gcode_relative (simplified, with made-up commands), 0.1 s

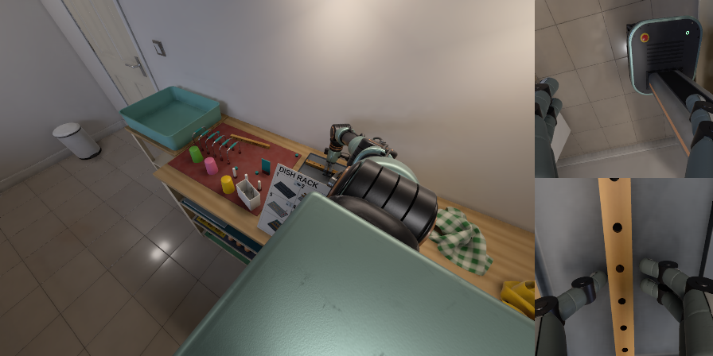R 253 -750 881, -8 4 -100, -15 99 5, 33, tips 0 -26 144, 12 23 147, -12 24 146. L 145 260 868, -5 -4 -100, -16 -99 4, 126, tips 0 75 145, 12 -74 147, -12 -74 147. Base. Head -50 51. Camera 99 -59 1602, 40 -49 -78, -77 -64 0

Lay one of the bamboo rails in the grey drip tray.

T1 G91 G1 X0.0 Y0.0 Z0.0 A0.0 B0.0 C0.0 S42.2
